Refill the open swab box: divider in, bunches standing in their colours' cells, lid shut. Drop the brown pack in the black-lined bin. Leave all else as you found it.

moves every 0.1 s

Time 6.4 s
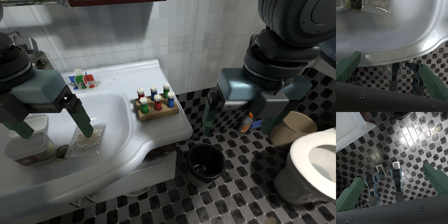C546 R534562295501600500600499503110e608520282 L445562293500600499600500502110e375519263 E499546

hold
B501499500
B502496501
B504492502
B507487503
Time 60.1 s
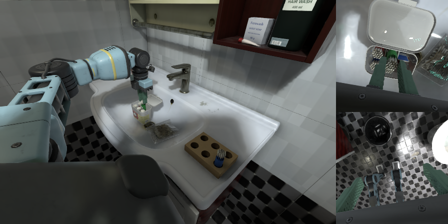C536 R574566230501600499552499414110e599524159 L468602409498600502571503429022e419545349 E559536

L500516501
L500508500
hold
hold
L500500500
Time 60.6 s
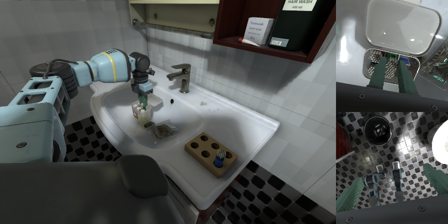C536 R574566230501600499552499414110e599524159 L468605409498600502571503429022e419546349 E559536

L500500500500500500511
hold
hold
hold
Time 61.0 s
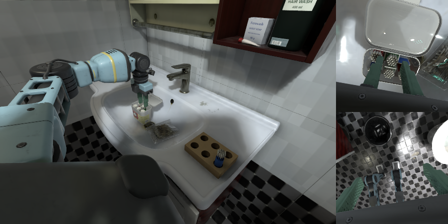C536 R574566230501600499552499414110e599524159 L468605409498600502571503429033e419546349 E559536

L500498500
L501486498
L504472494
L512468483
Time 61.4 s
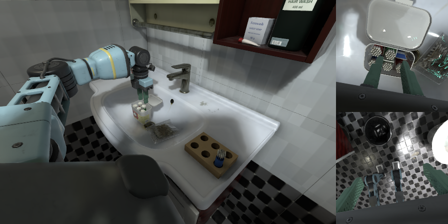C536 R574566230501600499552499414110e599524159 L469597407498600502571503429033e418545349 E559536

L520471471500501500500
L526479462499502500500
L529485459
L530488458499501500500
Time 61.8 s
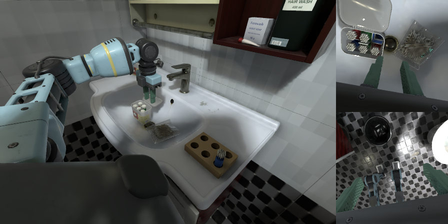C536 R574566230501600499552499414110e599524159 L481589391498600502570503428033e417544348 E559536

L530488457499502499500
L529487457
L529488458498501500500
Re499500500 L529488457498501500500e516497507
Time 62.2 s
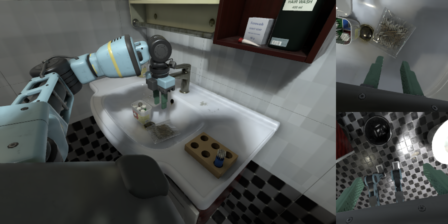C536 R574566231501600499552499414110e599524159 L492584375499600501568502427033e420544350 E559536

L529488458499502500500e518496508
L530487457499502499500e522496509
L529489457e526495509
L529487457499501500500e529494508
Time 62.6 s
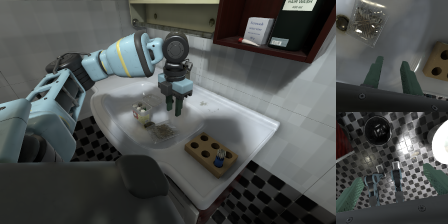C536 R574566230501600499552499414110e599524159 L504579356499600501567501425033e430542353 E559536

L529487458499502500500e533494508
L530489458e535494507
L530489458499501499500e538492505
L530491456e540492504
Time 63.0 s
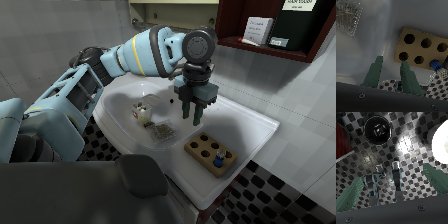C536 R574566231501600499552499414110e599524159 L519573336499600500565500424033e445539356 E559536

L530493456499501500500e543493502
L529497458499501500500e543494499
L528499460e543494497
L523501466e536495495
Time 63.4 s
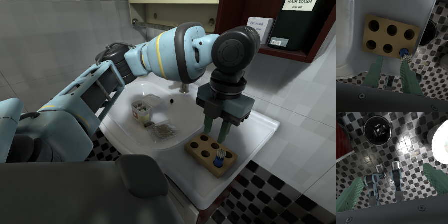C536 R574566230501600499552499414110e599524159 L531572318499600499564500423033e464536356 E559536

L517501474
L510501486
hold
L500500500
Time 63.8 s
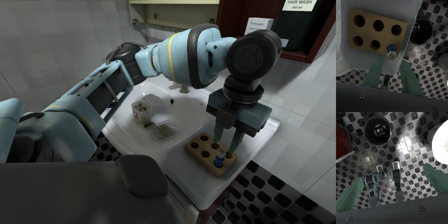C536 R574567231501600499552499414110e599524159 L534572312499600499564500423033e472535354 E559536

hold
L500502500
L500510501
L500518501
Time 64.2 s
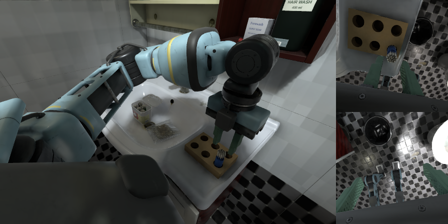C536 R574567231501600499552499414110e599524159 L534574313500600499564499423033e471536354 E559536

L500519501
L500515500
L500508500
hold
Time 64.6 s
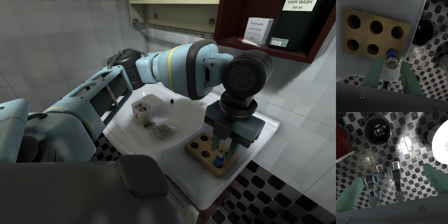C536 R574566231501600499552499414110e599524159 L534580313499600499564499423033e471539355 E559536

hold
hold
L500500500500500501487
hold
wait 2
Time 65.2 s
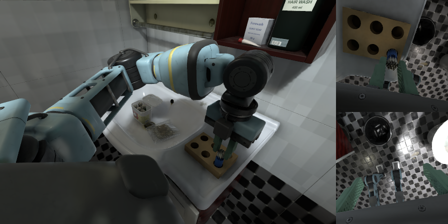C536 R574566231501600499552499414110e599524159 L534580313499600499564500423022e471539355 E559536

L500491500
L500476500
L495467507
L486469520e481487502
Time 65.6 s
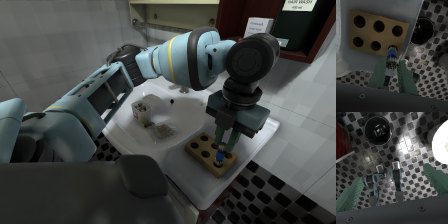C536 R574567231501600499552499414110e599524159 L534572314499600499564500423022e471536355 E559536

L478480532501499500500e467493505
L473496540e460502505
L470507545501499500500
L470510546501498500500
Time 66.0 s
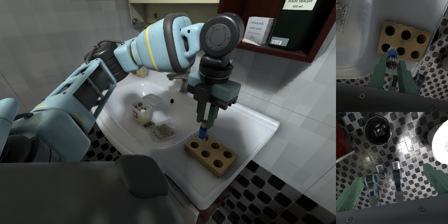C536 R573566230501600499552499414110e599524159 L524567328499600500565501424022e454536356 E559536

L470510545
L470510546501498501500
L469509546
L469509545
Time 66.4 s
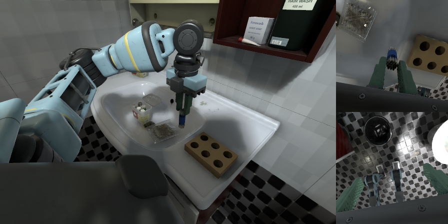C536 R574566230501600500552499414110e599524159 L511571347498600500567501426022e437540355 E559536

L470509545501498500500
L470510546
L470510546501498500500
L470509545
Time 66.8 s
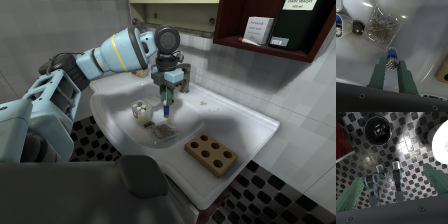C536 R574566230501600500552499414110e599524159 L496576370499600501569502428022e425542352 E559536

L470509545501499500500
L470510545501499501500
L471511544501499501500
L471512544501499500500
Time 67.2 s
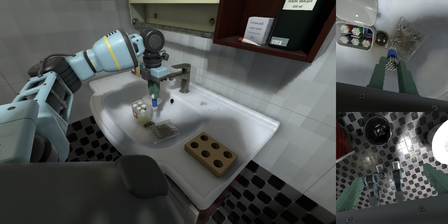C536 R574566230501600499552499414110e599524159 L483580389498600501570502429022e420543350 E559536

L474513539501499500500
L479512531
L487508520
L495503509
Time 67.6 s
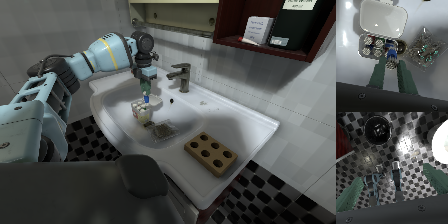C536 R574566230501600499552499414110e599524159 L474585403498600502571503429022e419544349 E559536

L500500502501500500500
hold
hold
L500510500
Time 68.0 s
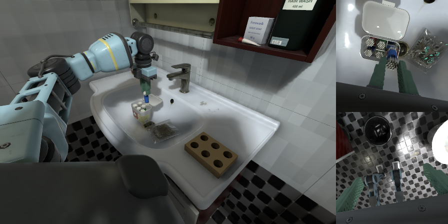C536 R574566230501600499552499414110e599524159 L474585403498600502571503429022e419544350 E559536

L500521500501501500500
L499526500
L499526500
L500526501
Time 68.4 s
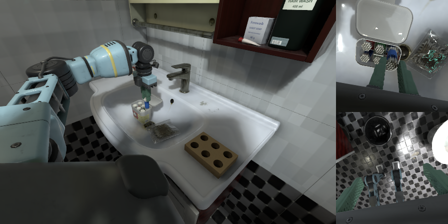C536 R574566230501600499552499414110e599524159 L473595403498600503570504429022e418545349 E559536

L500525501
L500521501
L499515501
L499508500
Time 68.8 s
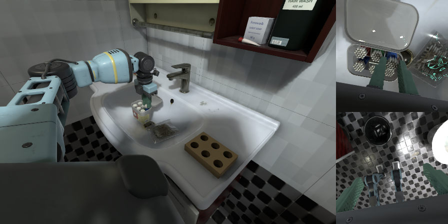C536 R574566230501600499552499414110e599524159 L473604404498600503570504429022e418546349 E559536

hold
hold
L500500500500500500511
hold
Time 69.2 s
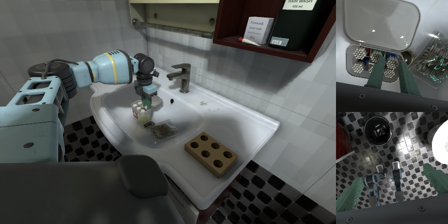C536 R574566230501600499552499414110e599524159 L473605404498600503570504429026e418546349 E559536

hold
hold
L501497500
L501485499501500501500
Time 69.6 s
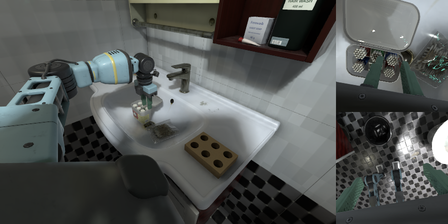C536 R574566230501600499552499414110e599524159 L473605403498600503570504429033e418546349 E559536

L501473498503500502500
L502476495507500507500
L503487492511500511500
L504494491513500513500
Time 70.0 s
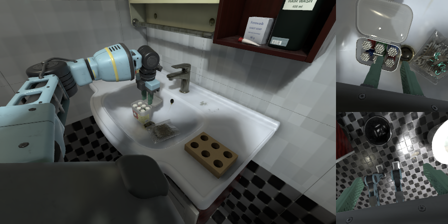C536 R574566230501600499552499414110e599524159 L474595401486598516569521430033e418545349 E559536

L504497491513499513500
L504497490513499513500
L504497490513500512500
L503497492510500510500
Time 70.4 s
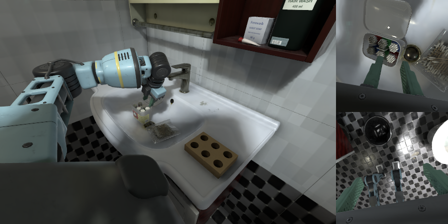C536 R573566230501600499552499414110e599524159 L476594397469589534563546437033e420546350 E559536

L502498494507500508500
L502499497504500505500
hold
hold
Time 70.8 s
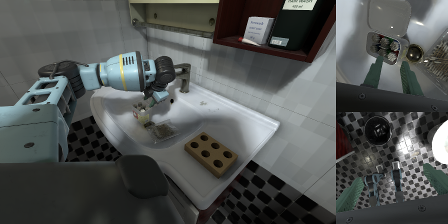C536 R573566230501600499552499414110e599524159 L477594396464585538560553440033e423546351 E559536

hold
hold
L508507507505501503467
L515514514511503506500
L520518516513504508500e525507508
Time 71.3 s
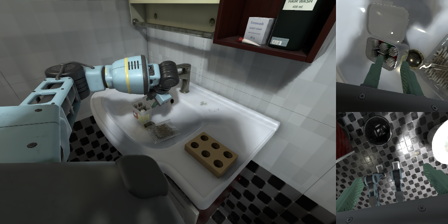C536 R574566230501600499552499414110e599524159 L480597399461580545556560443033e427548352 E559536

L520517517514504508500
L521516517514504508500
L519517516513504508500
L517517518513504508500
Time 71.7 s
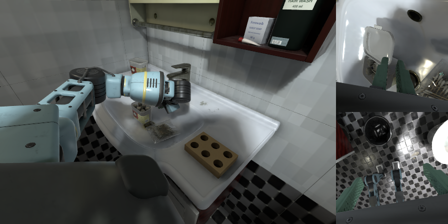C536 R573566230501600499552499414110e599524159 L488604406455564562545576454009e439552355 E559536

L513517520513503508500
L503517521510502508500
L493513521508500507500
L492497516507497509500
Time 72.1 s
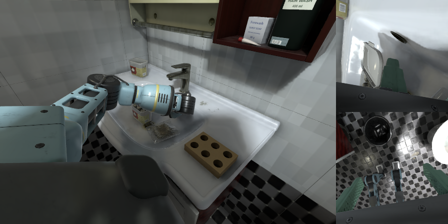C536 R573566230501600499552499414110e599524159 L490611415449548572534588466000e447558356 E559536

L498481507506495510500
L498472499504495505500
L493471494500497499500
L486475490495499494500
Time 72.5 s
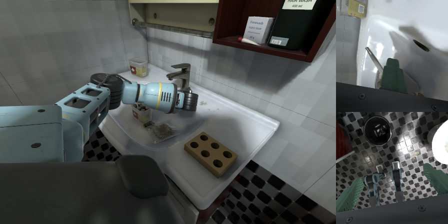C536 R573566230501600499552499414110e599524159 L488601416442540571529591472000e449556356 E559536

L483482487490500491500
L483490486489502489500
L485495486490502489500
L490499491494501493500
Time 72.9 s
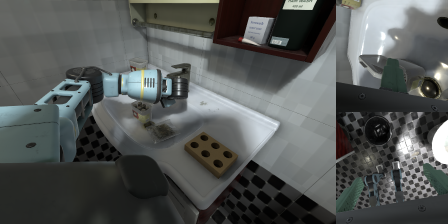C536 R573566230501600499552499414110e599524159 L482596411450556566540583460000e434551354 E559536

hold
hold
hold
L495500499495499496500
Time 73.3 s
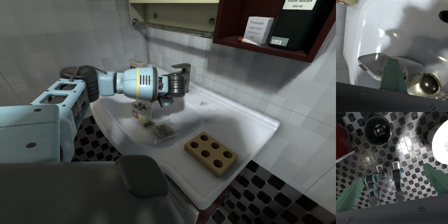C536 R573566230501600499552499414110e599524159 L480596409452560564543579457000e433550354 E559536

L491499498489499491500
L488499498486498489500
L488500497486498489500
L488501497486498488500
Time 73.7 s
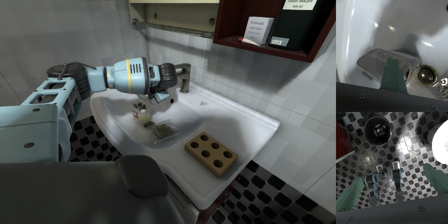C536 R573566230501600499552499414110e599524159 L476595408461577550555563445000e426548352 E559536

L488501497486498488500
L488502496486498489500
L487503496486498489500
L487505496486497488500
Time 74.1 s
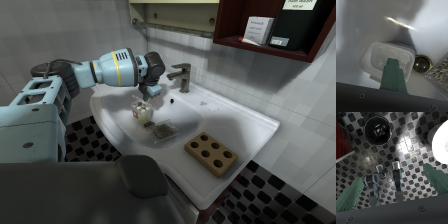C536 R573566230501600499552499414110e599524159 L470596406474591531566540436000e418545349 E559536

L487506496487497488500
L487507496487498489500
L487508496486498489500
L489511496488498490500
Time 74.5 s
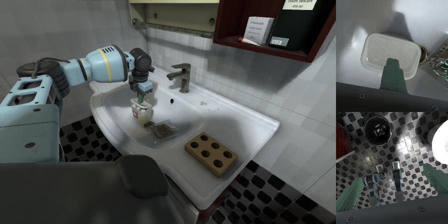C536 R573566230501600499552499414110e599524159 L465599405490599511573515433000e413544347 E559536

L490514497491499492500
L494515498494499495500
L498514500
L500513500
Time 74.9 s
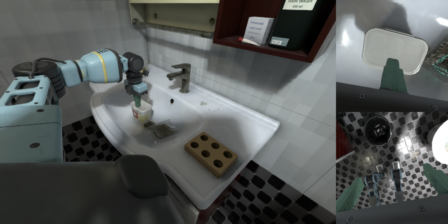C536 R574566230501600500552499414110e599524159 L462604404498600501575502434000e412544346 E559536

L500515500
hold
L500514501
L500505501
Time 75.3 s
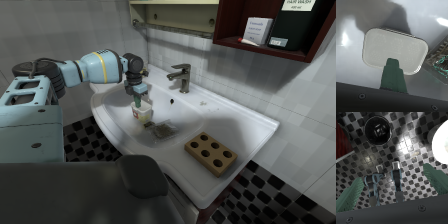C535 R574566231501600500552499414110e599524160 L462605404499600502575502434000e411544346 E559536

L500495500
L501486500
L501480499
L501487499
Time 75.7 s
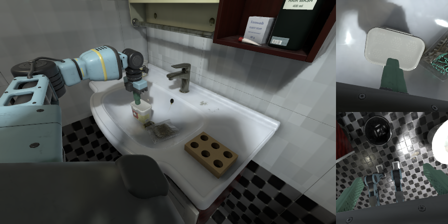C536 R573566230501600499552499414110e599524159 L462599404498600501575502434000e411543346 E559536

L500496500
hold
hold
L506491494500495500540
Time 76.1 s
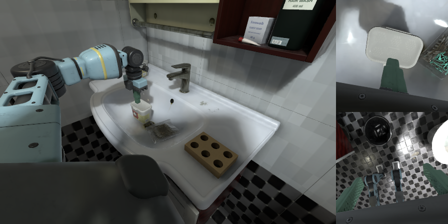C536 R573566230501600499552499414110e599524159 L462598404498600501575502434000e411543345 E559536

L513482486500489500540
L519479478500485500540
L524480472500483500540
L529485467500482499540
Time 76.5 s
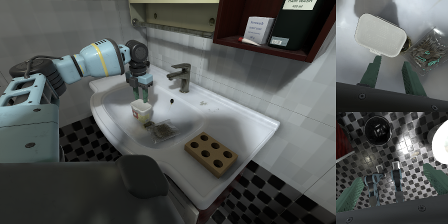C536 R573566230501600499552499414110e599524159 L469591397498600501585503448039e412543346 E559536

L533489463500482499540
L534492462499481499540
L534493462499481499535
L533493462500481500500
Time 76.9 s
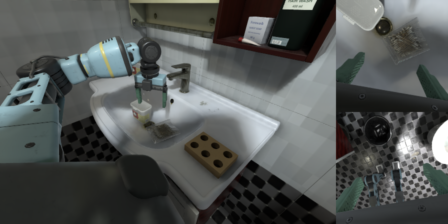C536 R573566230501600499552499414110e599524159 L483586381498600501596502473097e415543348 E559536

L533493462500482500500
L534493462499482499500
L534493461499481499500
L534493462500481499500e528500511
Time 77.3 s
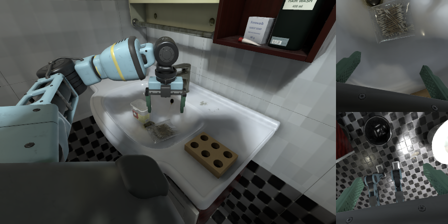C536 R573566230501600499552499414110e599524159 L499583362499600501600501504110e425545352 E559536

L534493462500481499500e530501509
L534493462499481499500e534502509
L533496462499481499500
L533496463500481499500
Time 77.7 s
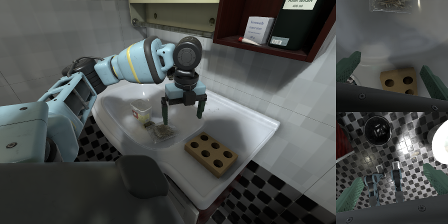C536 R573566230501600499552499414110e599524159 L513580346499600500595500531110e440546356 E559536

L533496463500482500500
L532498464500482500500
L530500467500482499500e537499500
L524501473499485499500e530495498
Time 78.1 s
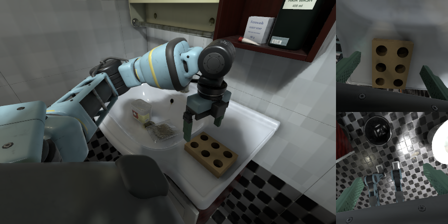C536 R573566230501600499552499414110e599524159 L527579330500600501583500555110e458546357 E559536

L517501479499489499500e520491498
L509501488500494499500
L503501496500498500500
hold
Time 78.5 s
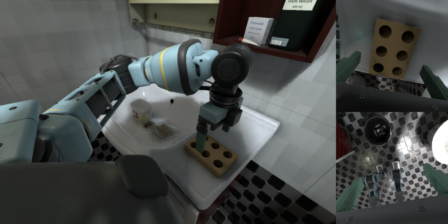C536 R574566230501600499552499414110e599524159 L532580325500600501577500564110e464544356 E559536

hold
hold
hold
L500513500
L499526500
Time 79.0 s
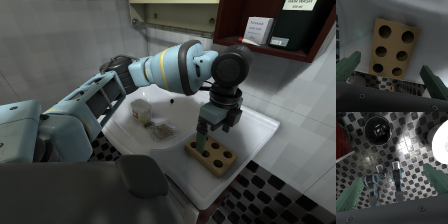C536 R574566230501600499552499414110e599524159 L532582325500600500577500564110e464545356 E559536

L499531501
L499528501
L500522500
L500516499
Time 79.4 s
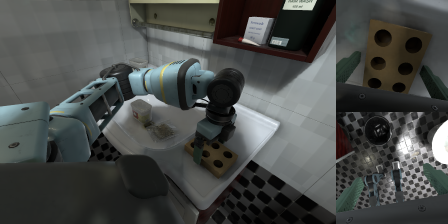C536 R574566230501600499552499414110e599524159 L532594325500600500577500564110e462550356 E559536

L500508499
hold
hold
L500500500500500500478
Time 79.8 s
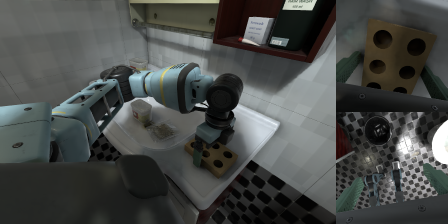C536 R574566230501600499552499414110e599524159 L532596325500600500577500564110e462551356 E559536

hold
hold
hold
L500497500
